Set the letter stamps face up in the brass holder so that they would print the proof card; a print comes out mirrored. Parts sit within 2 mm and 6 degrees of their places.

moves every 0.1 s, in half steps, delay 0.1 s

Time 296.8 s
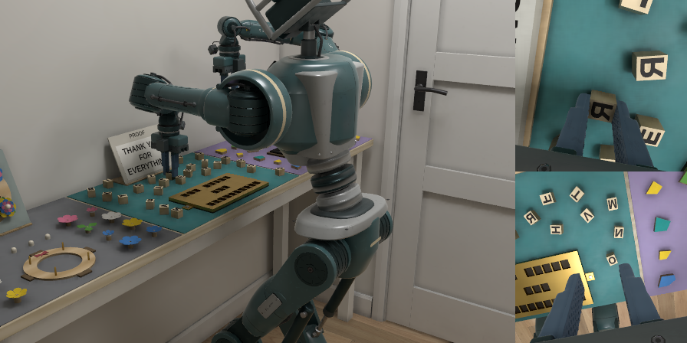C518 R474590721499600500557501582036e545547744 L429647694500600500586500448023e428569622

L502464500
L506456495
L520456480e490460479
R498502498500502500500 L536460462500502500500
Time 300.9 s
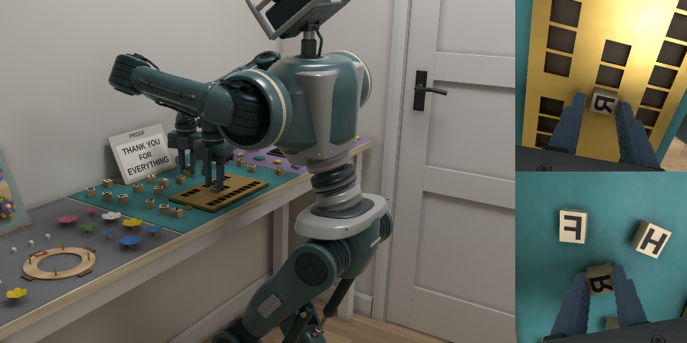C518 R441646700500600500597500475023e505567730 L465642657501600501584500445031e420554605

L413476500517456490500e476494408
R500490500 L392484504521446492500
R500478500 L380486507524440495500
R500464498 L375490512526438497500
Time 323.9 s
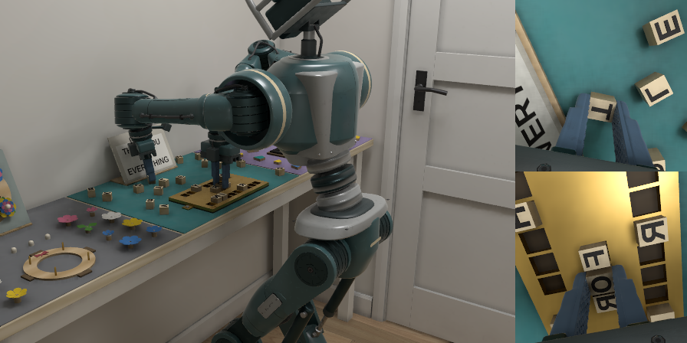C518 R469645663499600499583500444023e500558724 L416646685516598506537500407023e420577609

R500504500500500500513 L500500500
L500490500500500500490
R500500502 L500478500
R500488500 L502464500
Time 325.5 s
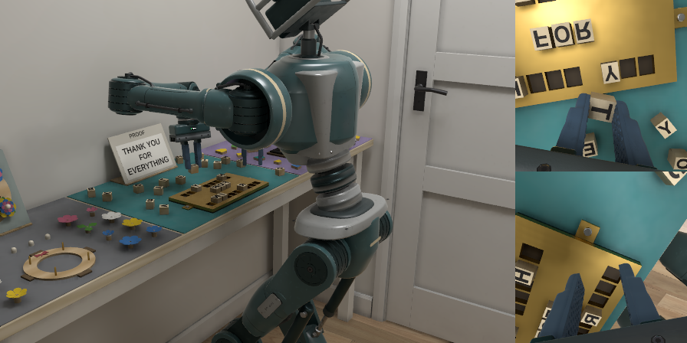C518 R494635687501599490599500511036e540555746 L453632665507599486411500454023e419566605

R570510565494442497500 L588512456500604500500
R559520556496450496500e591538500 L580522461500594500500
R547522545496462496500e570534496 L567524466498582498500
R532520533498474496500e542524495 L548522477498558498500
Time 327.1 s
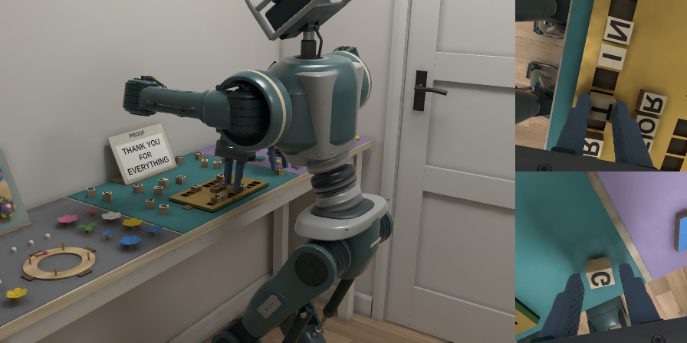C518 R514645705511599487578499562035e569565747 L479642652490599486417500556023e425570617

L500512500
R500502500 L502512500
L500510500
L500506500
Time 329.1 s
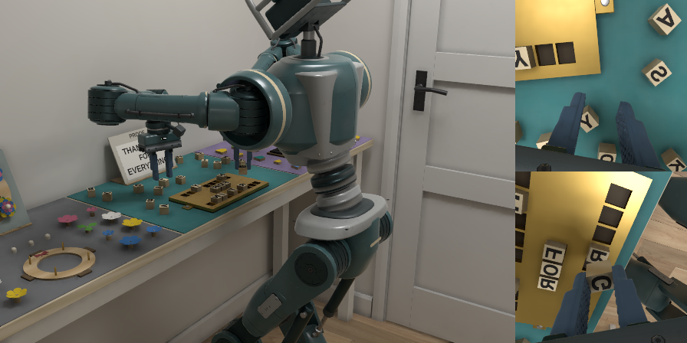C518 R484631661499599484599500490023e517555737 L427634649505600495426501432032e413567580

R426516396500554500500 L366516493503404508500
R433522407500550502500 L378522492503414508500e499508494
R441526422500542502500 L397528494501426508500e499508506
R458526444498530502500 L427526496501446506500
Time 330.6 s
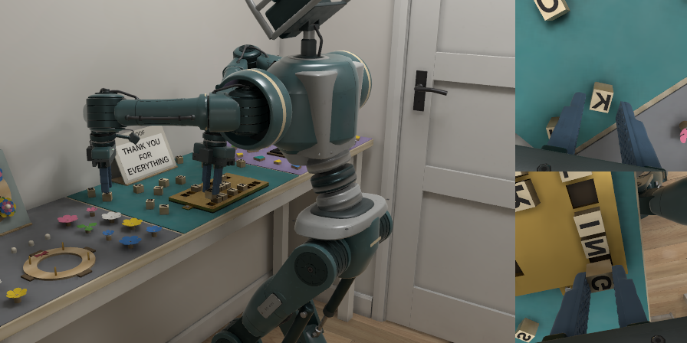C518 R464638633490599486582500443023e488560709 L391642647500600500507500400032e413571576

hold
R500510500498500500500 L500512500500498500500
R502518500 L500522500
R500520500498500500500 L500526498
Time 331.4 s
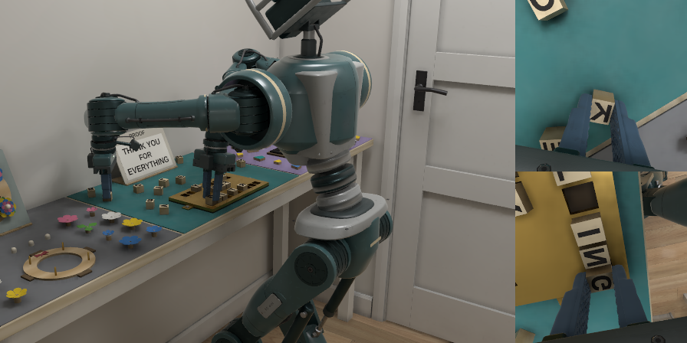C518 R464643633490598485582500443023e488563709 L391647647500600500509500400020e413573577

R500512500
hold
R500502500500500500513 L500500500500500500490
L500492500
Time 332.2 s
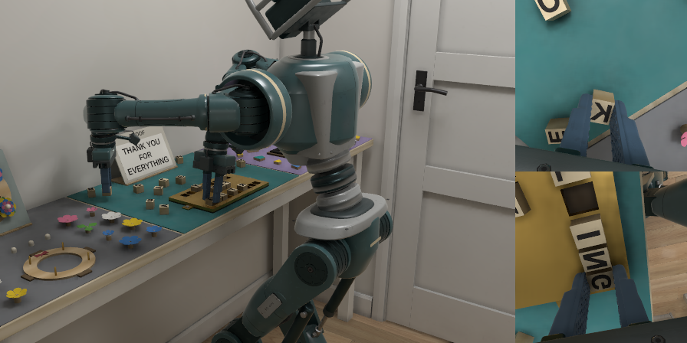C518 R464643633490598485582500443029e488564709 L391641647500600500509500400019e413571576

R496460539504474498500 L538464514500462500500
R492464571508452495500 L563474521500436500500
R489474600509434495500 L582484527500416498500e502480514
R488482622512420497500e553484560 L592488530500406498500e500482522
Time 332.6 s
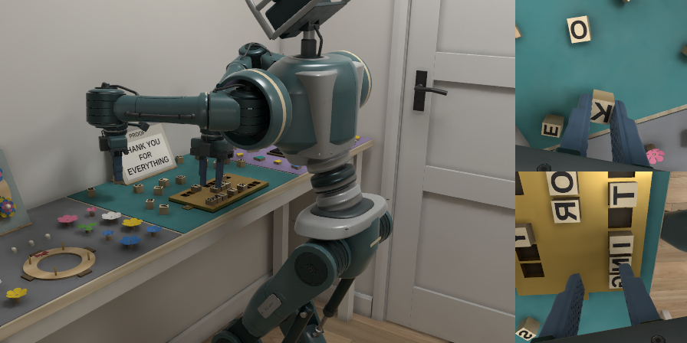C518 R463636644496599487594500467036e493559715 L401634650500600500543501410019e413568576

R487486632514412498500 L594490532500402500500
R485490637514410502500 L594494532500402500500
R483496639514408502500 L594498534500400500500
R481502637515408504500 L594500534500400500500
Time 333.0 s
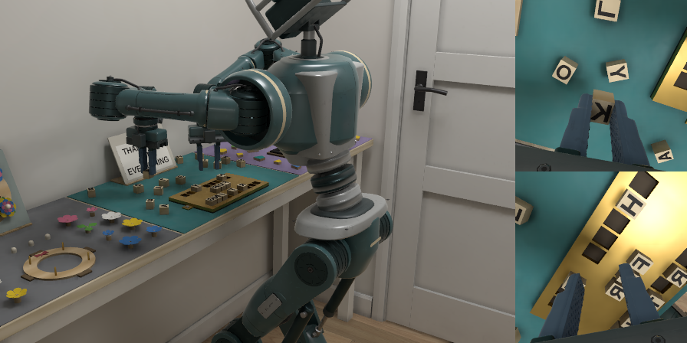C518 R460633673501600496596501529036e505557728 L422633657500600500592500461019e414565582

R479504635513408509500 L596502531502400500500
R481510635511408511500e563506541 L596508531502400500500e512494553
R481514635509408511500e565510537 L596512531500398500500
R480520623507414511500e560518532 L588516530500406500500
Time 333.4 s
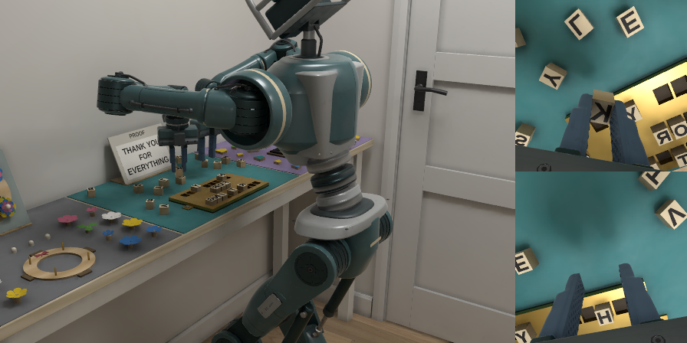C518 R455634702494600504556500583036e518558738 L442633664500600500594500533019e415564593

R480528611505422511500e553526526 L582524527502414500500
R485526584503438510500e534524516 L561524519502432500500
R492520553501458508500 L540518512500456498500
R495512527500478504500 L521512506500476498500
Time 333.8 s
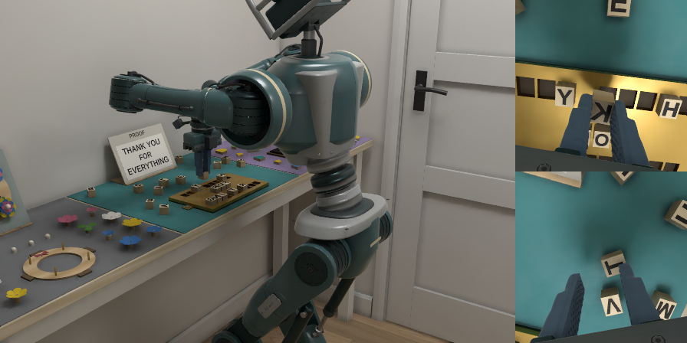C518 R452639724484599501508500600036e528563743 L458638669500600500562500578019e419566606

hold
L500500502
R498500498
hold
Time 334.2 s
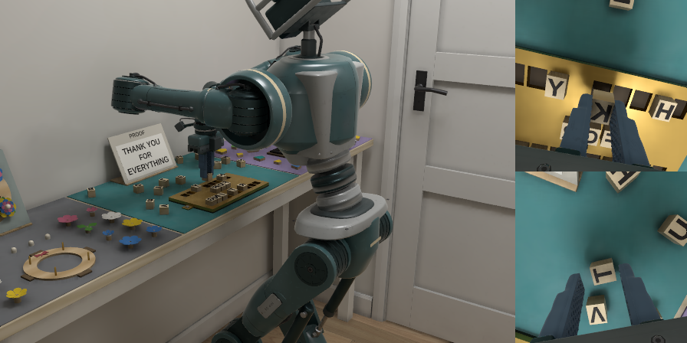C518 R451641726483599500502500600036e530565744 L460639670500600500556500583019e420567608

R500500500
hold
hold
R502500498
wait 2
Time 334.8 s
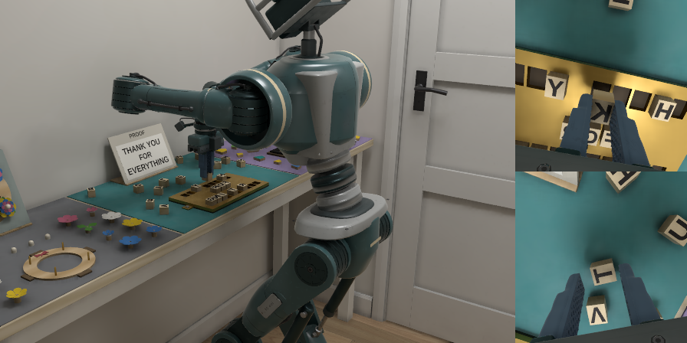C518 R451641726483599500502500600036e530565744 L460639670500600500557500582019e420567608

L500502500
R498510502500498500500 L500510500
R498522504500496500500 L500520500
R500526502 L500520500502500498500
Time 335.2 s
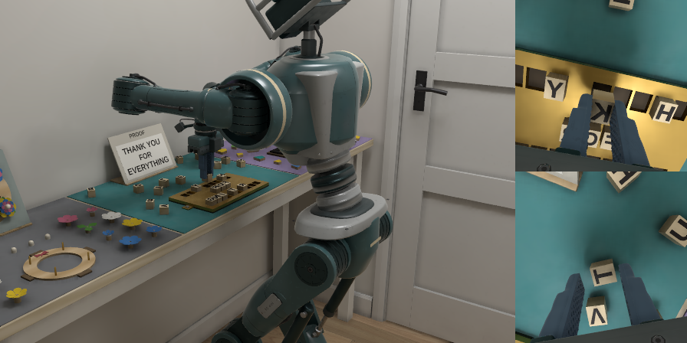C518 R451642726483599500501500600036e530565744 L460640670500600500557500582019e420567608

R502520500500498500481 L500516500
R500512500 L500514498
L500512500
L500512500
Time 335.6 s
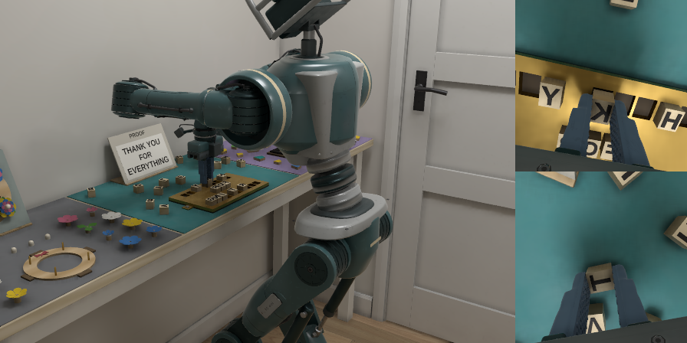C518 R451645726483599500500500600023e529567744 L460644670501600501557499582019e420570608

L500514500
hold
R500502502500500500490 L502514500498500500513
R500492502
R500480502
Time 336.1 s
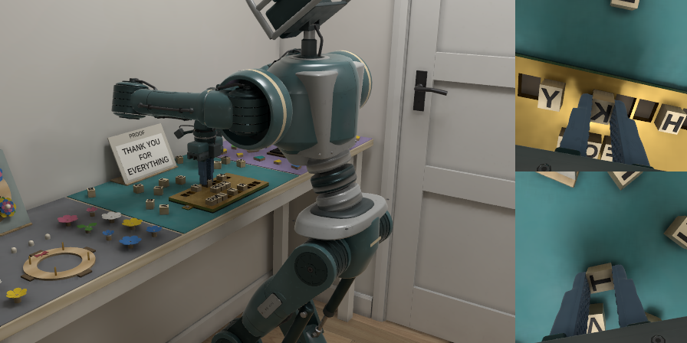C518 R451645726483599500500500600023e529567744 L459645670501600500557499582020e420570608

R500462498500502500500 L500488500
R502454496500506500500 L498476498502502500500
R505458487500522500500 L492468497502506500500
R512466479500540500500 L485464496500512500504
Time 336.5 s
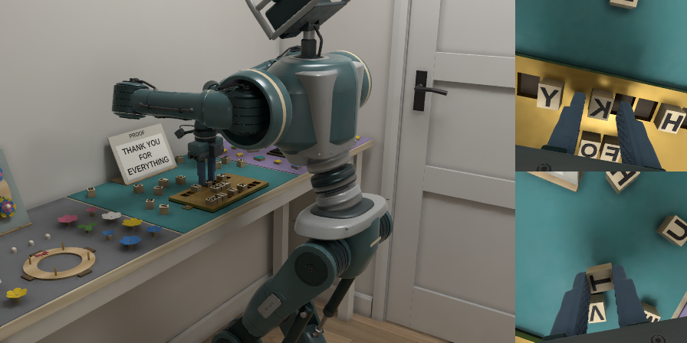C518 R452639726483599500502500600023e531564744 L460643670501600501557499582032e420570608

R520478464500566500500e493476495 L473470493498524500500
R527488453502586500500e489474493 L460482488498534500500
R530494444502598500500e477478489 L446490486500544500500
R533496440500604500500 L438494483500552500500
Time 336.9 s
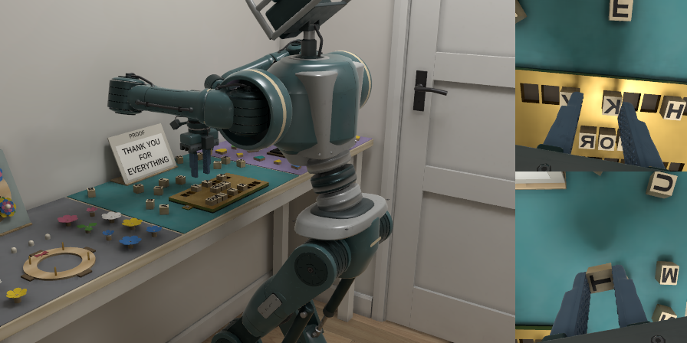C518 R456633719485599508545500589023e530559743 L454637668501600500570499571036e418566604

R533498440500606500500 L435498479500556502500
R535500438500608500500 L433500479500560502500
R537504435500610500500e460496480 L429504480500560500500
R537510437500608500500e462498480 L433508481500556500500
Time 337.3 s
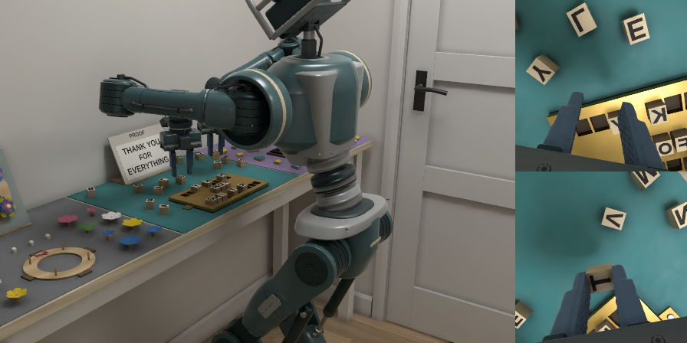C518 R463633705495598517595500531023e523557740 L440637664500600500593500537036e415566594

R534516442500600500500e466508484 L446514484500550500500
R530520448500586500500e472512487 L456520487500540502500
R520520462500564502500 L469520491500528502500
R513516476500540500500 L481514494500518500500
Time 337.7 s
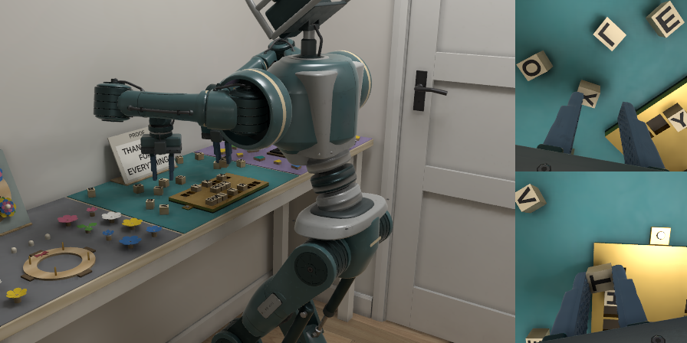C518 R470636693507599516592500460023e515558736 L428639660500600500600500502036e414567588

R507508489500520500500 L492508497
hold
L500500500
hold
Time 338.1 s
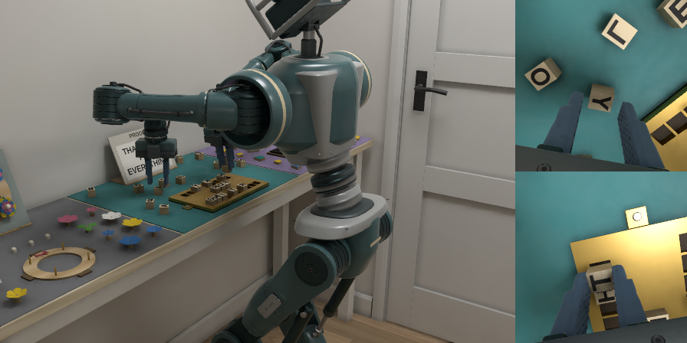C518 R472638690510599514583500444023e513559735 L425641660500600500600500494036e414569587

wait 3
R498502500
hold
R500500500
hold
hold
R500508500500500502500 L502512500
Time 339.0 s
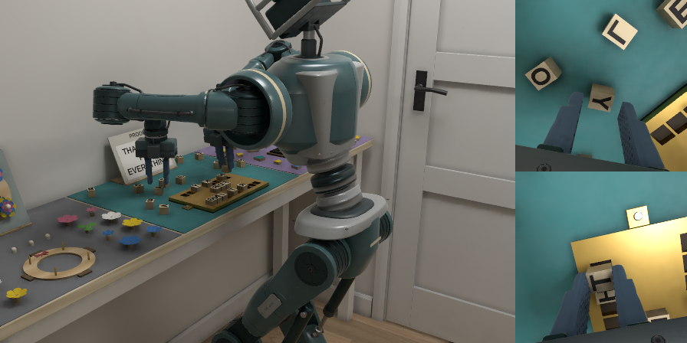C518 R472638690510599514583500444023e513559735 L425641660500600500600500494036e414568587

R498516500498502504500 L502524498
R500518498 L500526498
R500514500500500500500 L500520500500500500481
R500512500 L502514500
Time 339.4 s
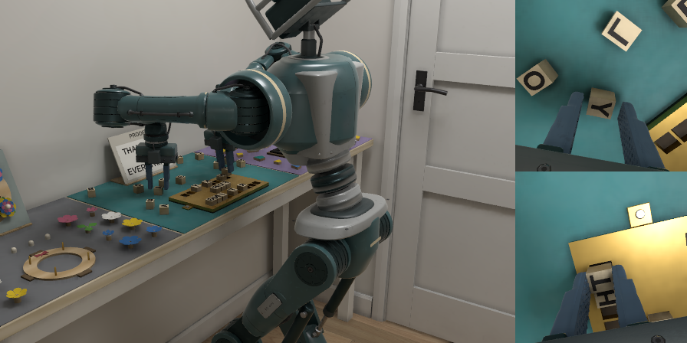C518 R472641690508599513582501443023e514561736 L425646659500600500600500494035e414570587

R498512500
R500512500
R500510500
R500506500
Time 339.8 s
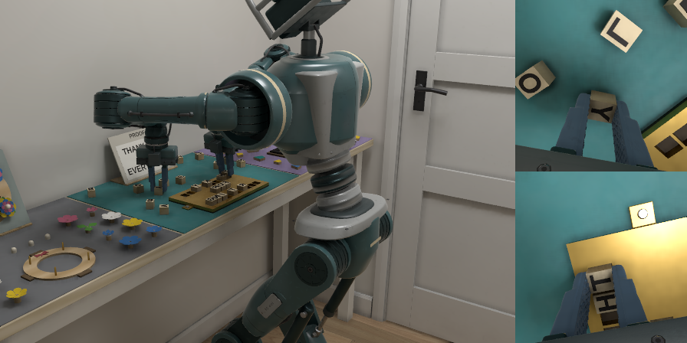C518 R472644690508599514582501443023e513562735 L426647659500600500600500494023e414571588

R500504500500500500513 L500502500500500500490
hold
R500500500
hold
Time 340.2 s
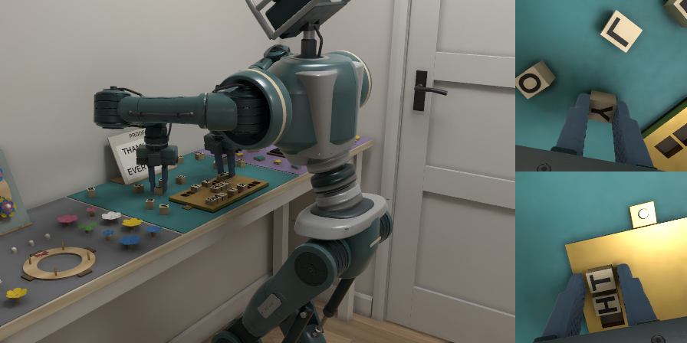C518 R472644690508599514582501443036e513563735 L426647659500600500600500494023e414571588

R500498500 L500500500
R500488500 L500490500
R500478500500502500500 L500478500
R498468504500512500500 L500464500500502500500
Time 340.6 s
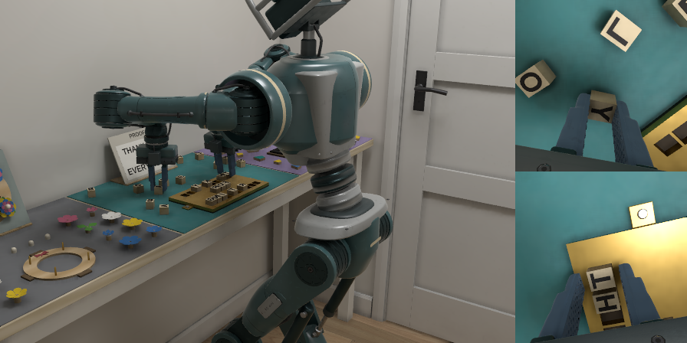C518 R472643690508599514582501443036e513562735 L426645659500600500600500494023e414571588

R497464512498528502500 L502456500500506500500
R495472523498550502500 L510458499500520500500
R493486529498570502500e521494512 L522468500498538500500
R490492533498586504500e526494513 L534478500498564500500
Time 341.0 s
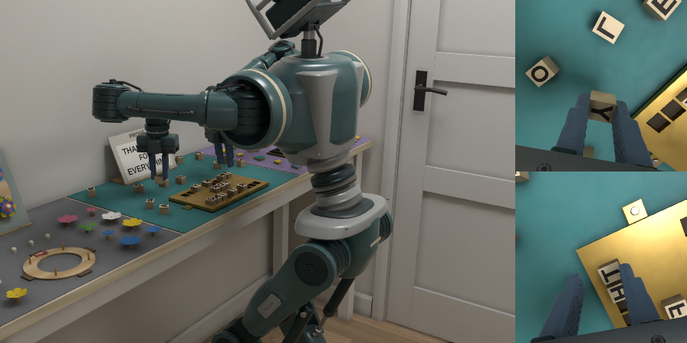C518 R471637693510599510563501423036e516560737 L427637659500600500599500483023e414567586

R488496538499594506500 L546486501500584500500e503484512
R488498540499596506500 L552492498500596500500
R489498542499598506500 L556494498500604498500
R487500542501598506500 L558496497500606498500
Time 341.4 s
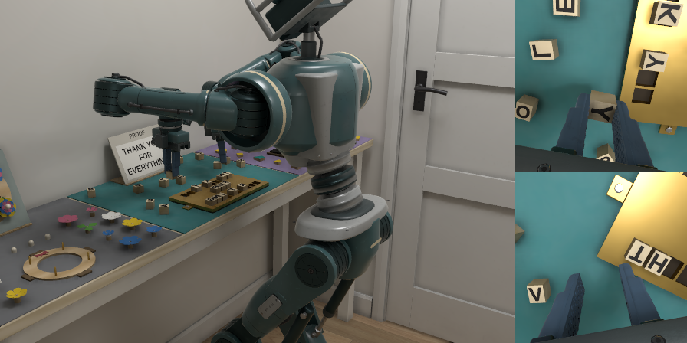C518 R469636701510599501499501400036e522560740 L437634659500600500569500427023e414564588

R486502540503596506500e525498511 L556496498500604500500
R487504542505598506500e523494509 L556496498498604500500
R487504542505598506500e517496506 L556498500498606500500
R487508544506598503500 L556502498500606498500
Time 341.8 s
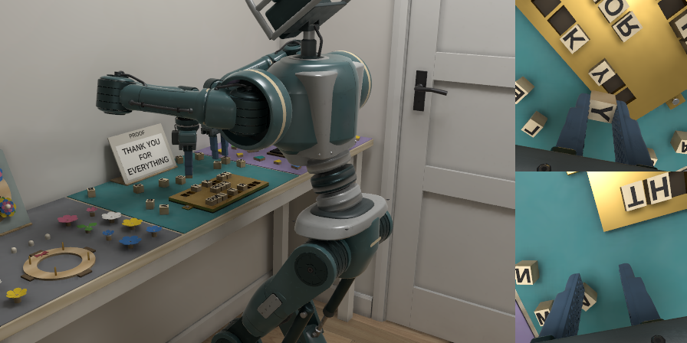C518 R466636710504600496432500427036e528560743 L450633659500600500497500400023e415564592

R487510544506596503500 L556502498500604498500
R490514539506588503500 L558502497500604500500
R492518533504574502500 L558502499500604500500
R495518523504554500500 L556502498500606500500e514494537
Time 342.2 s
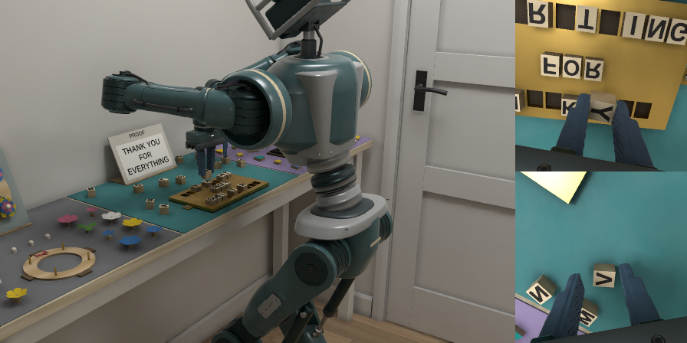C518 R463638719500600499401500486036e530560744 L462634658500600500427500431023e417564598

R495514513504532500500 L554504498500604500500
R499506506502514500500e496496498 L556508498500604500500
L556512500498604500500
R500500500 L552516498498596500500
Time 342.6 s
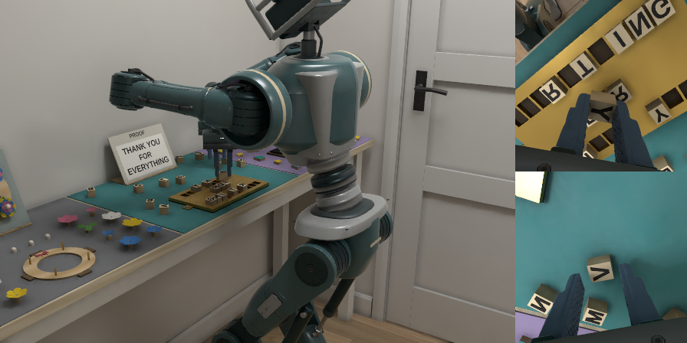C518 R462641722500600500400500507036e529561744 L474635658500600500400500502023e419564606

R500502500500500500500 L542520497500582500500
L530518499500558498500
L518514500500536498500
L508506501500516500500
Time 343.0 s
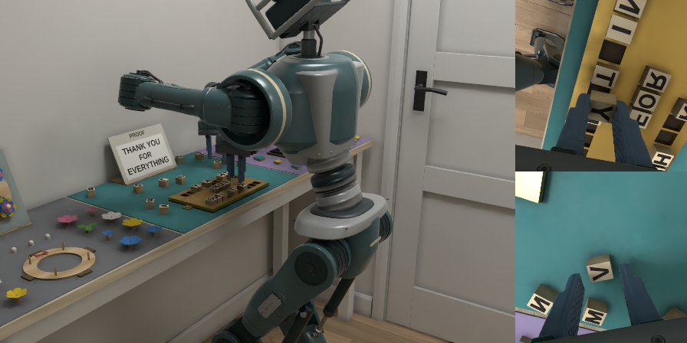C518 R462641722500600500400500507036e529561743 L482639657500600500415500553023e423566614

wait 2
L498500500500500500500
hold
L500500500
R500502500 L500502500
R502512500 L500510498
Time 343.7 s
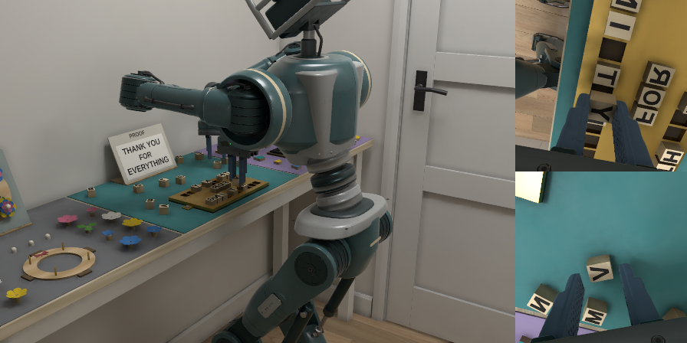C518 R462641722500600500400500507036e529561743 L483639658500600500417500556023e423567615

R502522500 L498518498
R502526500 L498520500
R500520500500500500481 L500516500
R500512500 L502512500
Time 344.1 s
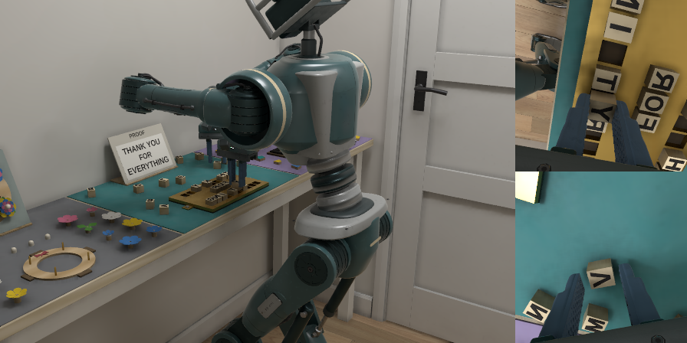C518 R463645722501600500400501507036e529563744 L482642657500600500417500556023e423568615

L500512500
R500502500 L500512500
L500512500
L500512500
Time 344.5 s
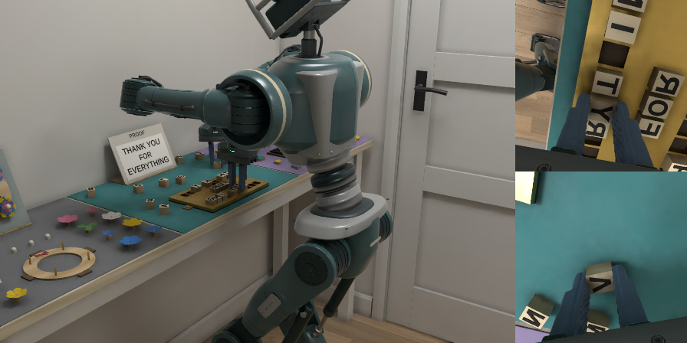C518 R463646722500600500400500507023e529564743 L483644657500600500417500556023e423570615

R500500500 L500504500500500500513
R500490500500502500490
R500478500 L500498500
R500464498500498502500 L500488500
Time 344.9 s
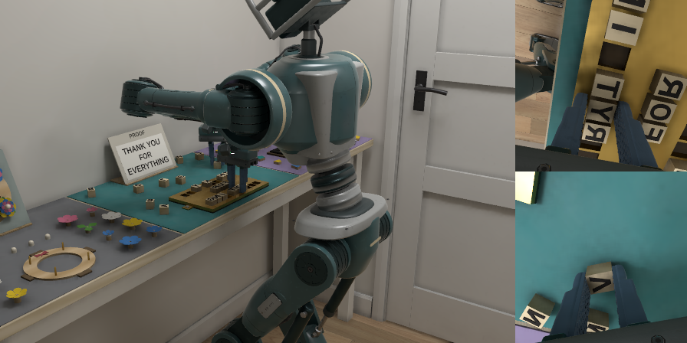C518 R463646722500600500400500508023e529563744 L483646657500600500417500556033e424570615

R502456496500494500500 L498478500
R507458489500482500500 L490468501500496500500
R511466477500464500500 L476462503500488500500
R522476463500442500500 L460468504500478500500
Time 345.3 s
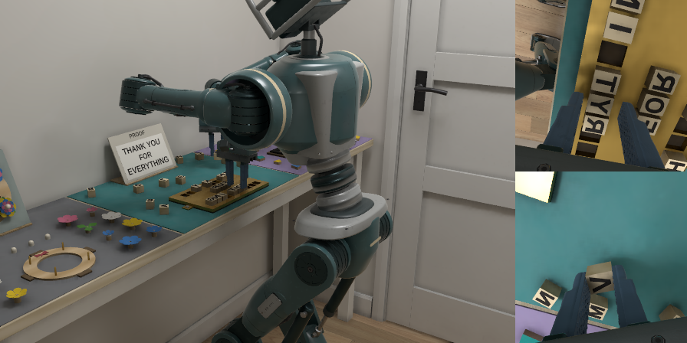C518 R463637721500600500400500501023e531560744 L482642657500600500417500555036e423568614

R529486450498424498500e508490501 L442480504500468500500
R532492444498414498500e502488498 L422486507500458500500
R535492438500408500500 L406488509500452500500
R537494435500404500500 L398490509500448500500
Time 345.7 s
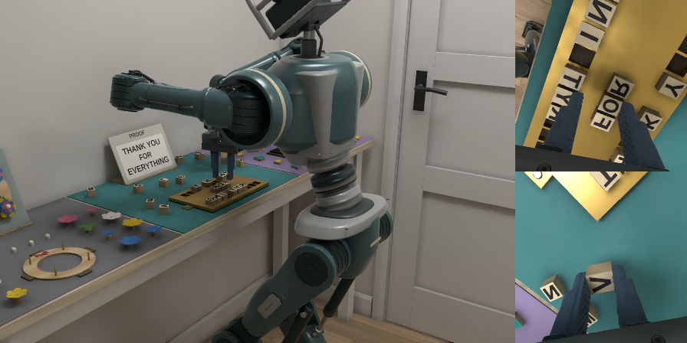C518 R469633711500600500413500451023e533557744 L470636659500600500406500535036e419565605

R535496440498406500500 L398494509500446500500
R535500438498406498500 L398498509500444500500
R535500438498406500500e485494494 L398500507500446502500
R535502440500406500500 L398504507500446502500
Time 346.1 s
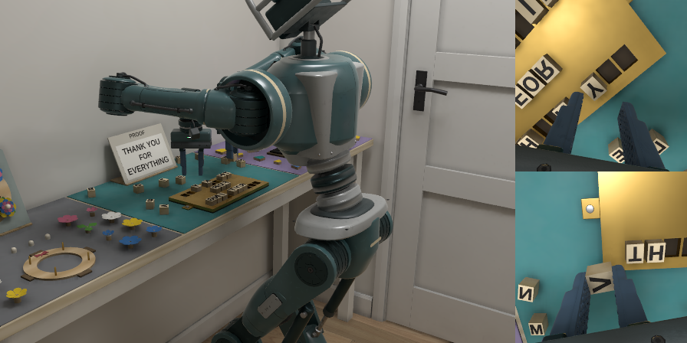C518 R477633697500600500466500406023e532557744 L448635661501600500400501495036e415565594

R535504440500406500500 L398508509500446502500
R535508438498404498500 L398512509500448500500
R535510438498408498500e464500484 L404514509500450500500e498504496
R532516444498416500500 L420518507500456502500
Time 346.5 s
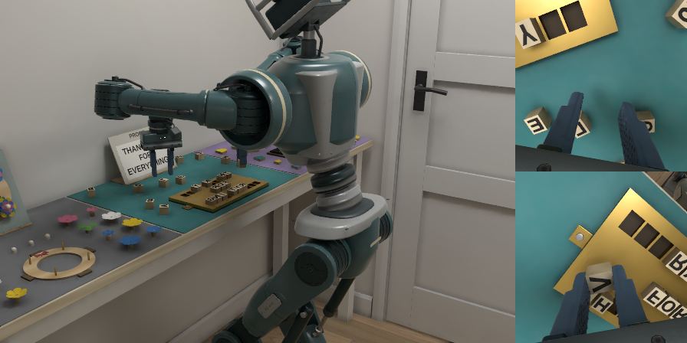C518 R485633684500600500536500407023e527557742 L426636662501600500410500457036e414566589

R529520452498426500500 L438520507500466502500
R520520468500448500500 L460522502500478502500
R512514479500468500500 L474516503500486502500
R505508491500486500500 L488508501
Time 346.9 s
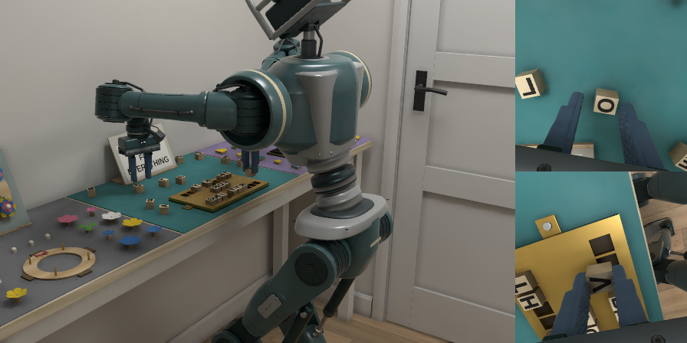C518 R491637674500600500579500438023e519558739 L412640663500600500424500434036e414568590

R502502498
R500500500 L500500500
hold
R500502500 L500502500
R500512500 L500512502
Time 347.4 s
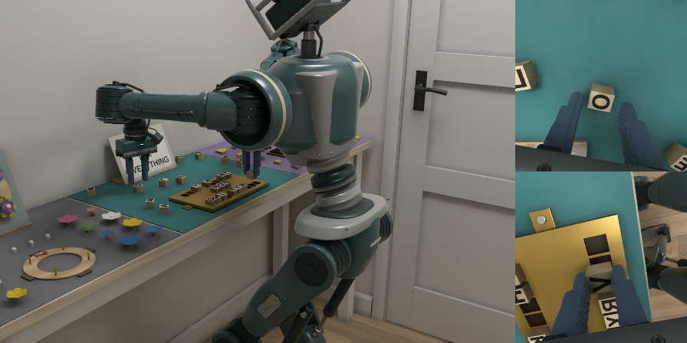C518 R491638672500600500582500443023e518559738 L410642663500600500426500433036e414569591

R500522500 L500522502
R500522500 L500524502
R500516500500500502500 L500520500500500500481
R500512500 L500512500
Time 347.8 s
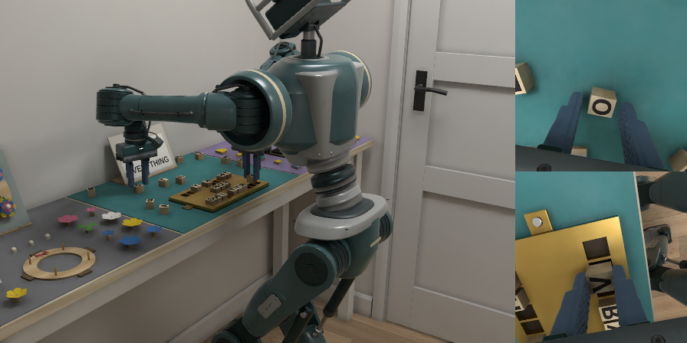C518 R491642673500600500582500443023e517561738 L410645664500600500426500433036e415571591

R500512500 L500506500
R500512500
R500512500
R500508500
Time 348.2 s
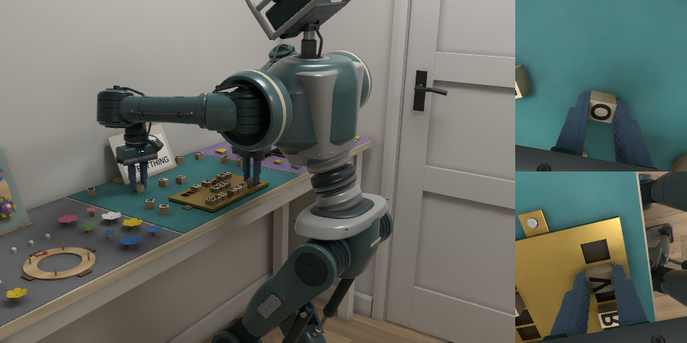C518 R491644672499600500582501443023e517563738 L410647664500600500426500433023e415572592

R500502500500500500513 L500500500
L500490500500500500490
L500478500
R500490500 L500464500502498500500
